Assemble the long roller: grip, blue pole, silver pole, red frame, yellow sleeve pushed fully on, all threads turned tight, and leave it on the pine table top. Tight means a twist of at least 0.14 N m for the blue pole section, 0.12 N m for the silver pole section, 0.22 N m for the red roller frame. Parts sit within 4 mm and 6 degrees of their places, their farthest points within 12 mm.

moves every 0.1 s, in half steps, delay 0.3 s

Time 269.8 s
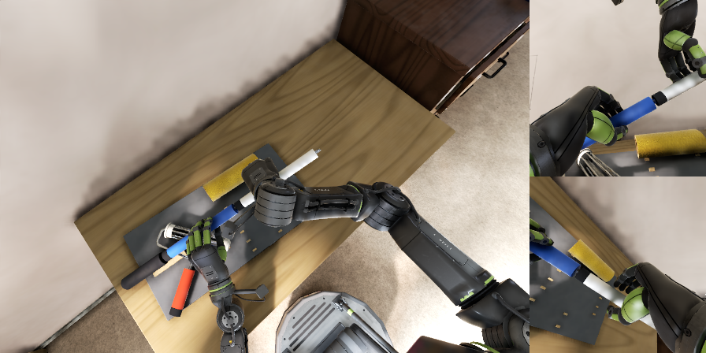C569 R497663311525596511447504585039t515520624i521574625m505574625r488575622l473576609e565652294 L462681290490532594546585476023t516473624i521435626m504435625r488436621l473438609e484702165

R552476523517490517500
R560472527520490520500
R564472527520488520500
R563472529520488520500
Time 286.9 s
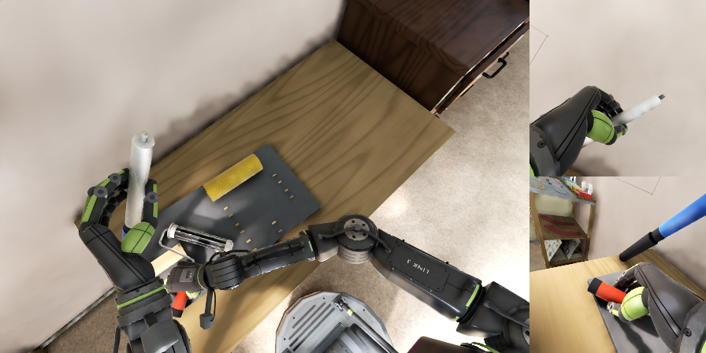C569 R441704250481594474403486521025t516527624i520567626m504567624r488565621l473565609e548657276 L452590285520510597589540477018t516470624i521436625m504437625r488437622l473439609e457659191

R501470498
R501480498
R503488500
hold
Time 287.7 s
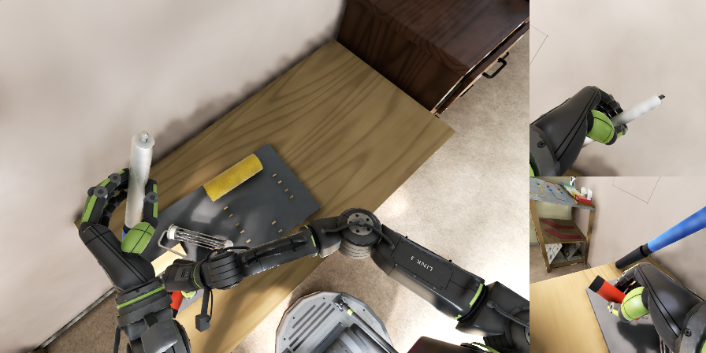C569 R441694250481594473403486521025t517527624i519567626m504567624r488565621l473562609e548652279 L452590285520510597589540477018t516470624i521436625m504437625r488437622l473439609e457659191

R504498498503502510500t501539483i501474491m500491497
R506496499507504518500t501539482
R507488498511506525500i497475491r500494498
R508480496511506533500
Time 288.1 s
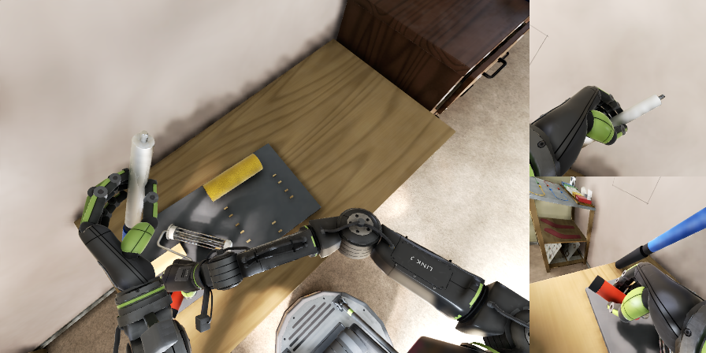C569 R441694250479594474404485522025t516527624i522567626m505567625r488566621l473562609e548652278 L452590285521510597589540477018t515470624i521436625m504437625r488438622l473439609e457659191

R509476494510506534500e528538513
R508474496511508533500e528544506
R507474498511508533500i501473490e524552495
R505474496511508533500e524558488
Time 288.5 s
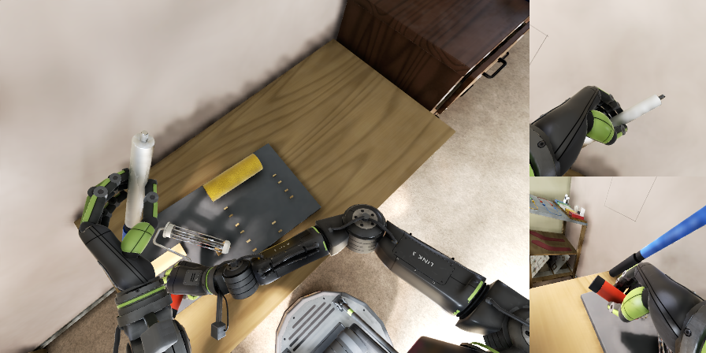C569 R442691250459589482410464524025t516528624i519567626m504567625r487566621l473562609e553657282 L452590285521510597589540477018t515470624i521436625m504437625r488438622l473439609e457659191

R505474496512508534500e523560482
R507474498512508531500
R506462499510506527500t500538482i499474490
R504452498509504521500
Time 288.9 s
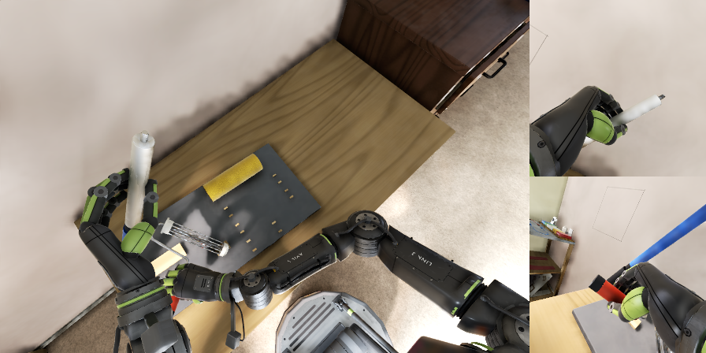C569 R442686250437577491424441526025t516527624i521567626m504567625r487565621l473562609e559668282 L452590285521510597589540477018t515470624i521436625m504437625r488438622l473439609e457659191

R502458497507502515500
R501470498504502508500
R503482500
R503490500t499538483
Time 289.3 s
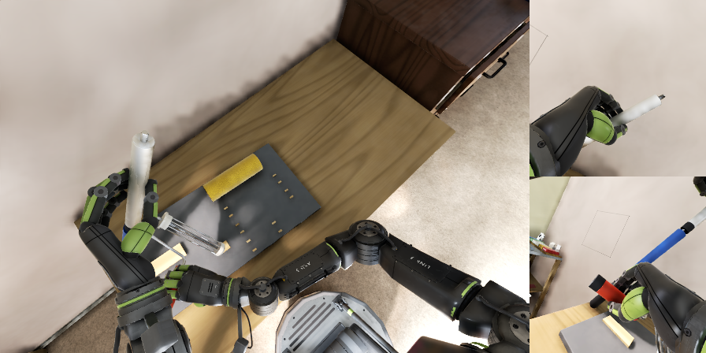C569 R442678250425566498436427525024t517528624i521568626m504567625r487565621l473562609e562677278 L452590285520510597589540477018t515470624i521436625m504437625r488438622l473439609e457659191

R503494500
R501496498502500501500
hold
hold
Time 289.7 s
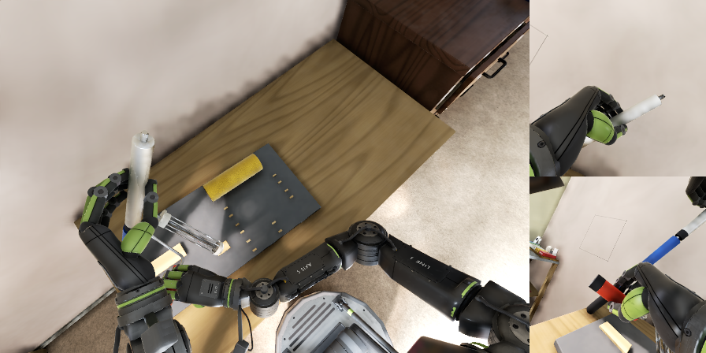C569 R442674250422563499439425524024t517528624i521568626m504567625r487565621l473562609e562677278 L452590285520510597589540477018t515470624i521436625m504437625r488438622l473439609e457659191

R504478501
R511460505503502500500t498538483m500490496e497470520
R532458524505506496500
R554466542509510494500
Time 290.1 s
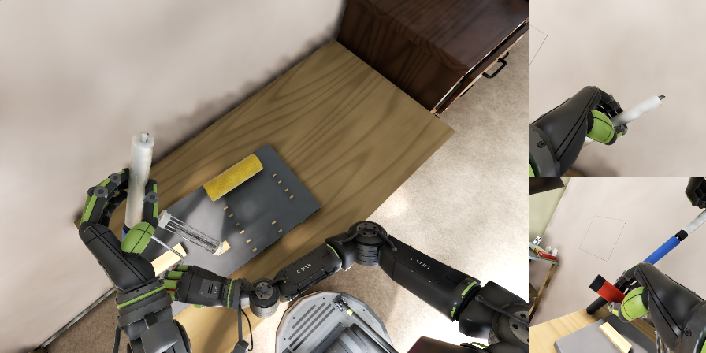C569 R442674250422563499439425525024t517527624i521567626m504567625r487565621l473562609e562678277 L452590285520510597589540477018t515470624i521436625m504437625r488438622l473439609e457659191

R571472555512514494500
R580476561513516492500e555482550
R583478563513516492500e559476551
R581478562513516492500e562474548
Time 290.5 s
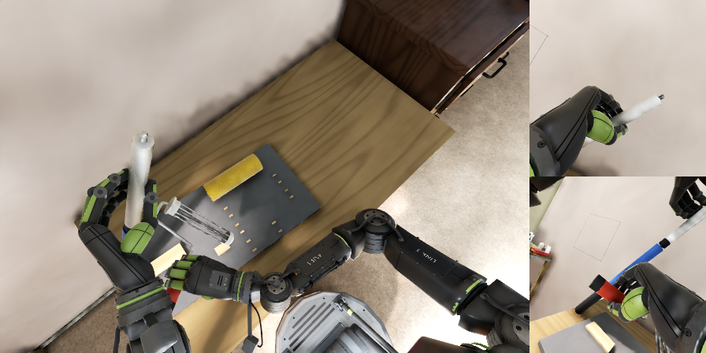C569 R451666257424564507439425525024t516527624i521567626m504567625r487565621l473562609e565672284 L452590285521510597589540477018t515470624i521437625m504437625r488438622l473439609e457659191

R580478563513516492500e564476542
R580478563513516492500t497538483e566474538 L502506501
R580478563513516492500e567472534 L516512509498496503500
R580476563514516491500e570472529 L533522516499494509500
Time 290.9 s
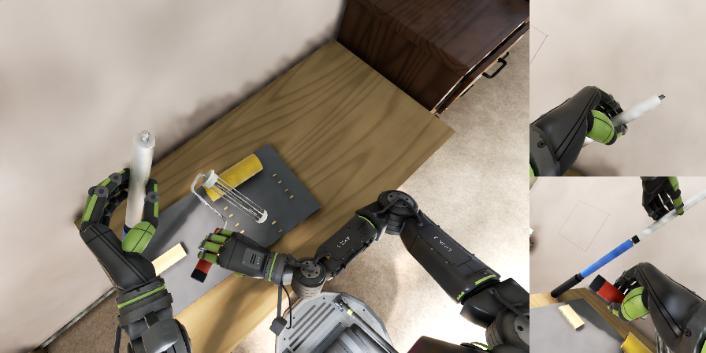C569 R469661271429567521438426526024t516527624i521567626m504567625r487565621l473562609e578668295 L452590286520510597589540477018t515470624i521437625m504437625r488438622l473439609e457659191

R582476565513516489500e573470526 L549534524498490513500
R583478563511516491500e576468521 L562542530497488518500
R581480562513516492500e575468516 L568548535496488519500
R578478562513516492500e581468512 L571552535497488520500
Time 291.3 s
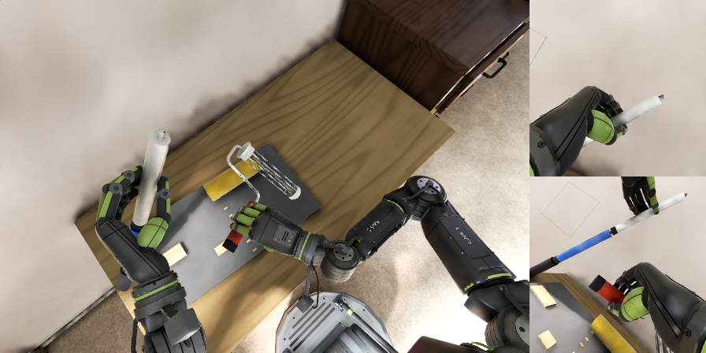C569 R487657286437569536437427527025t515527624i521567626m503567625r487565621l473562609e593663302 L457593288517512598587544480018t515470624i521436625m504437625r488438622l473439609e458661193

R578476562513516492500e578466505 L572556533499486522500
R578476562513516492500 L571558532499488522500e533530519
R578478560511516491500 L569560531499488522500e522520511
R578478560513516492500 L565560530499488522500
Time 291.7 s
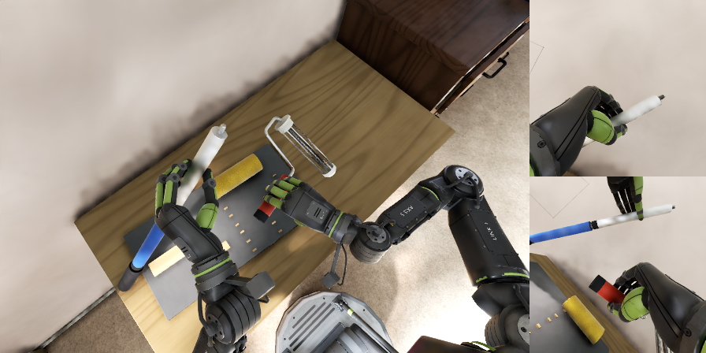C569 R506652301445568549436429529025t515527624i521567626m503567625r487565621l473562609e611656306 L471603296506515599581557486018t515470624i521437625m504437625r488438622l473439609e466668199

R580478561513516492500 L563564529501490523500
R579480561513518489500 L563566526501492523500
R577478561514518491500 L558566525501492523500r499505498l500501500e538532506
R577476561513516492500 L557568524501492523500e536528504
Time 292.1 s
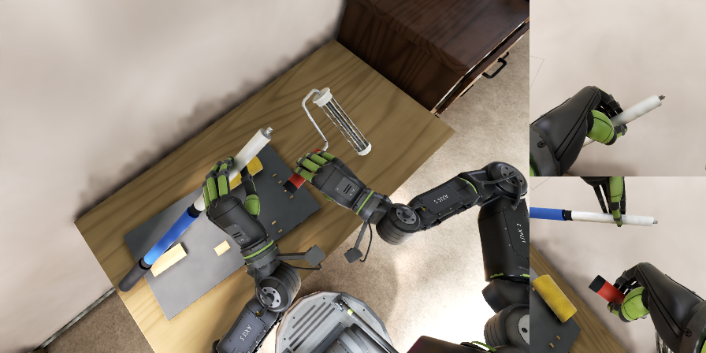C569 R524648316456566561436429530025t515527624i521567626m503567625r487565621l473562609e630649304 L486618304494516598571570493018t515471624i520437625m504438625r488437622l472439609e473675203

R578478562511516491500 L552572523502492524500e536528504
R572480558511516491500 L551574522502492524500e535526503
R544490537512512494500 L547576520502492524500e535522503
R514500518509510494500t497538483m501490495 L543576519502494524500e531516505
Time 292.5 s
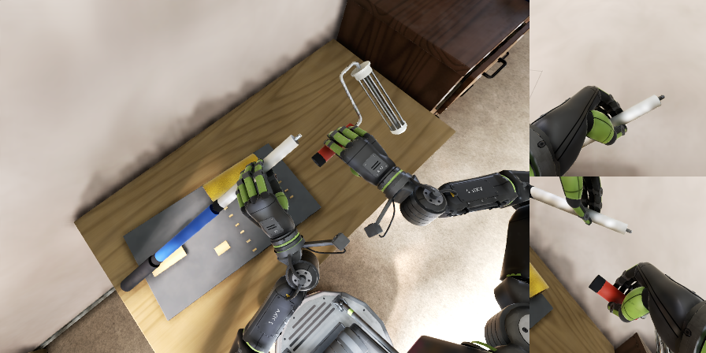C569 R542644330468563571436431532025t515527624i521567626m503567625r487565621l473562609e646642298 L498634310485514598558581497018t514471624i520437625m504438625r487438621l472439609e482683205

R490508500 L537572517502494521500e525512506
R479506487 L531562512501496518500e521506508
R485502487 L522546507501498513500e510496510
R494498491 L515530503501498508500e498488513
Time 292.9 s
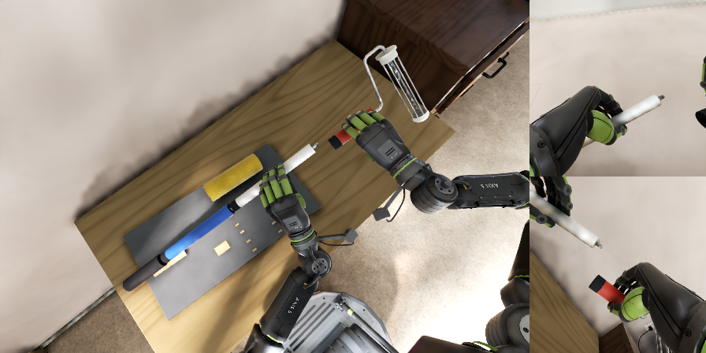C569 R550643338477559577436431534025t515527624i521567626m504567625r487565621l473562609e653640294 L508651315477509597542591502018t514471624i520437625m504438625r487438621l472439609e490688205

R498498493 L507514500501498506500e497490510
L503504500
hold
hold
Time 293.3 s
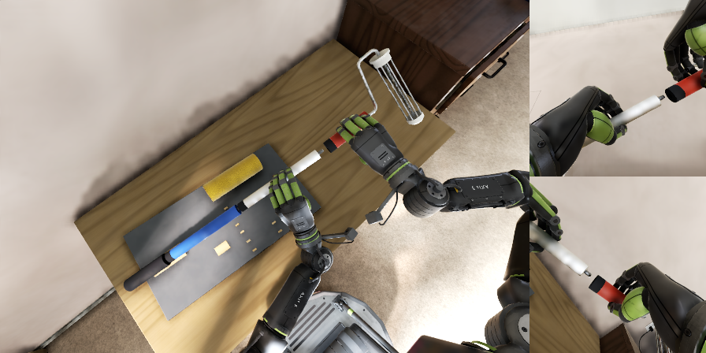C569 R548644337478559577436431534025t515527624i521567626m504567625r487565621l473562609e650641296 L512660317474506596534594504018t514471624i520437625m504438625r487438621l472439609e492688207

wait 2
Lt501465485m501511495
R499494494
R498494493
hold
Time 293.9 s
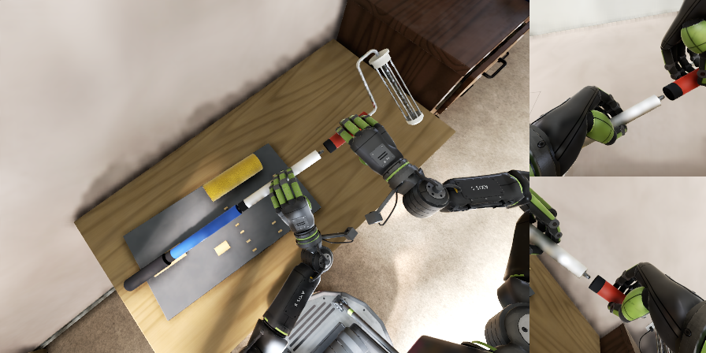C569 R547644337478559577436431534025t515527624i521567626m504567625r487565621l473562609e650641296 L512661318474506596533594504018t514471624i520437625m504438625r487438621l472439609e492687207

hold
hold
R501498496503504500500
R499500494503508502500
R498502493
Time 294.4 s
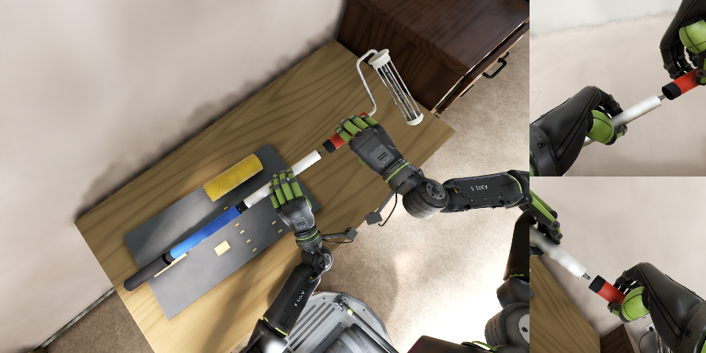C569 R547644336478559577436431534025t515527624i521567626m504567625r487565621l473562609e650641297 L512661318474506596533594503018t514471624i520437625m504438625r487438621l472439609e492687207

R496500495502504501500
L501496496
hold
R501498496
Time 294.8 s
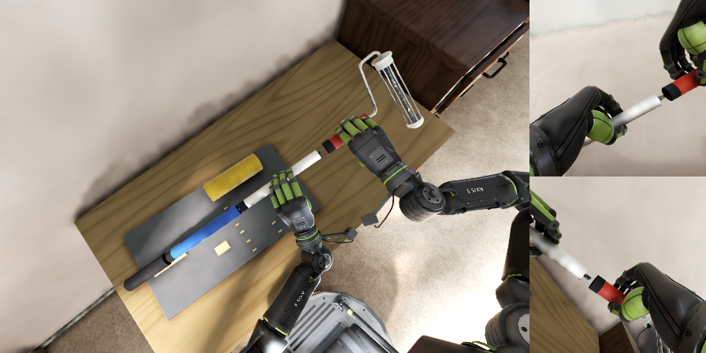C569 R547645336479558579438430535025t515527624i521567626m504567625r487565621l473562609e648643297 L512661318474506596533594503018t514471624i520437625m504438625r487438621l472439609e492687207

hold
hold
hold
R501496496500500500500
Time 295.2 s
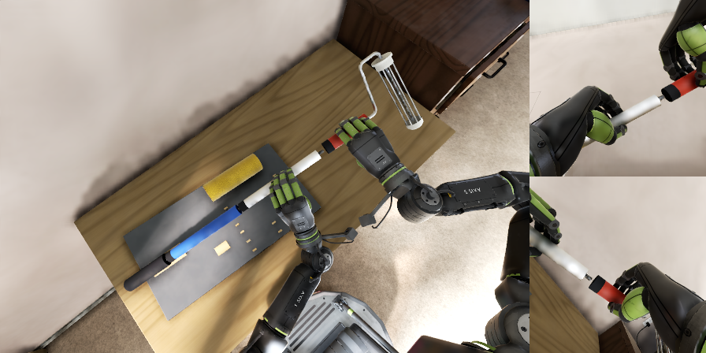C569 R547645336480558579439430536025t515527624i521567626m504567624r487565621l473562609e647643298 L512661317474506596533594503018t514471624i520437625m504438625r487438621l472439609e492687207

R502496494
R502496494
R502496494
hold
hold
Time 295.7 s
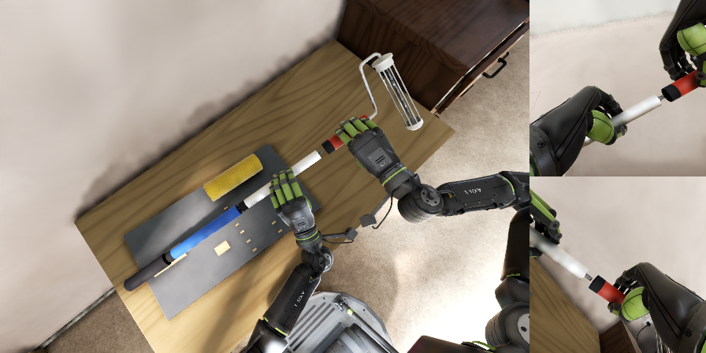C569 R547645336480558579439430536025t515527624i521567626m504567625r487565621l473562609e647643298 L512661317474506596533594503018t514471624i520437625m504438625r487438621l472439609e492687207

Lt502465484r501504499l499501500
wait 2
R495496496500500500500
R494496495
R494498495
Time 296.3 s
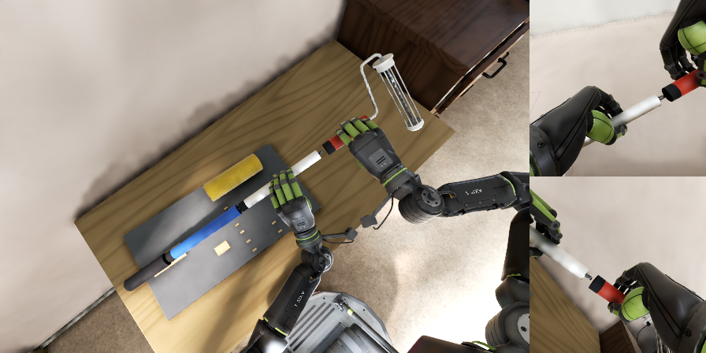C569 R547645336480558579439430536025t515527624i521567626m504567625r487565621l473562609e648643297 L512661317474506596533594503018t515471624i520437625m504438625r487438621l472439609e492687207

R492498494
R493500492
R495498494
R498498493
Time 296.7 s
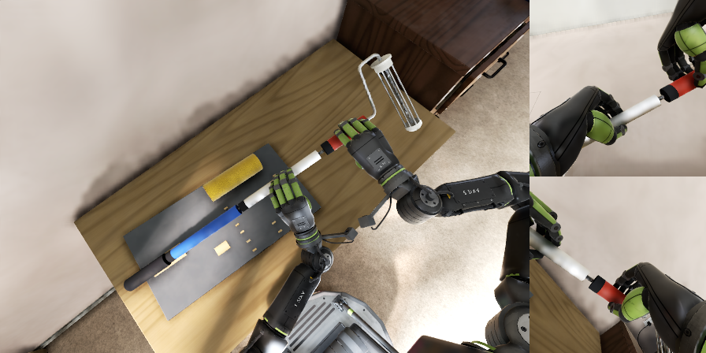C569 R546645335480558579439429537025t515527624i521567626m504567624r487565621l473562609e647644298 L512661317474506596533594503018t515471624i520437625m504438625r487438621l472439609e492687207

hold
hold
hold
R496498495
